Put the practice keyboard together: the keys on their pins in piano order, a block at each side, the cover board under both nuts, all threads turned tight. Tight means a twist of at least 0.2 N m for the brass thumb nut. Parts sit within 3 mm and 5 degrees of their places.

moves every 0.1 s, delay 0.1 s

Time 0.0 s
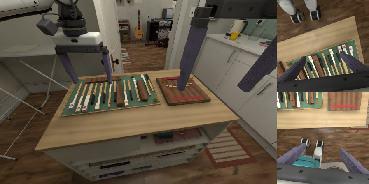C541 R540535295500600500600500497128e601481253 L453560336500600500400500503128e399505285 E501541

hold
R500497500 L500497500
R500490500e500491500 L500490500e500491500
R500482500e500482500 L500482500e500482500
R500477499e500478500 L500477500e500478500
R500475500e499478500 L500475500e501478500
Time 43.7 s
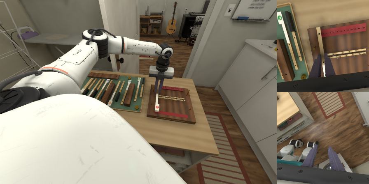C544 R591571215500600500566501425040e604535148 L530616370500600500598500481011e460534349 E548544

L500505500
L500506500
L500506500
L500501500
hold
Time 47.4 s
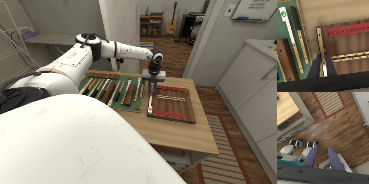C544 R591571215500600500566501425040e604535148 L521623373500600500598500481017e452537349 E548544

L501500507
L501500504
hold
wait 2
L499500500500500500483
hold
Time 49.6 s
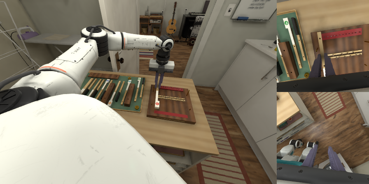C544 R591571215500600500566501425040e604535148 L531610374500600500598500481011e461533349 E548544

L500512500
L500506500
hold
L500501500
hold
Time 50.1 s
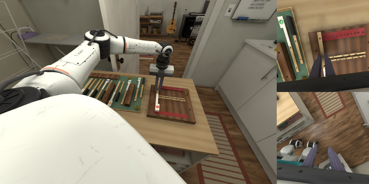C544 R591571215500600500566501425040e604535148 L531615374500600500598500481011e462534349 E548544

hold
L500500500
L500502499
L500504499
L499505500
L500505500
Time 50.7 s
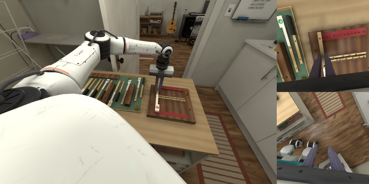C544 R591571215500600500566501425040e604535148 L531616374500600500598500481011e462535349 E548544

L500504500
L500504500
L500505500
L500505500
L500505500
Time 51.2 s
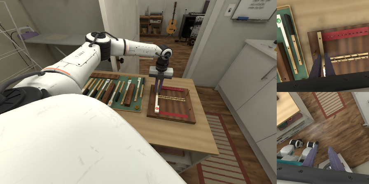C544 R591571215500600500566501425040e604535148 L531619374500600500598500481011e462536349 E548544

L500504500
L500504500
L500503500
hold
hold
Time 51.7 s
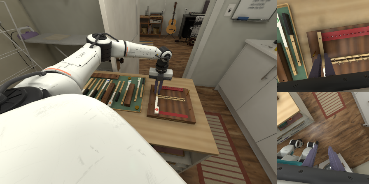C544 R591571215500600500566501425040e604535148 L531621374500600500598500481011e462537349 E548544

L500501500500500500510
L500501500500500500504
hold
hold
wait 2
L500496500
